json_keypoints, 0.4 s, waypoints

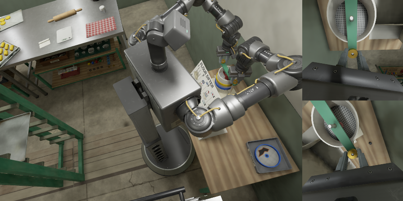R 504 -72 208, 0 0 -100, 84 -54 0, 29. L 547 92 207, 0 0 -100, -87 49 0, 27. Base. Camera -109 -432 1154, 10 48 -87, 87 -46 -15
{"right": {"points": [503.9, -72.3, 327.8, 483.3, -59.2, 207.8, 524.1, -85.7, 207.8]}, "left": {"points": [547.2, 92.1, 327.4, 526.6, 103.6, 207.4, 567.5, 80.6, 207.4]}, "base": [0.0, 0.0, 0.000]}

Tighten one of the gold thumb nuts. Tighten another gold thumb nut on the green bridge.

{"right": {"points": [504.6, -72.9, 327.2, 493.5, -42.9, 207.2, 514.8, -102.9, 207.2]}, "left": {"points": [547.1, 90.6, 327.1, 534.6, 119.1, 207.1, 559.0, 62.2, 207.0]}, "base": [-0.2, 0.0, 0.000]}
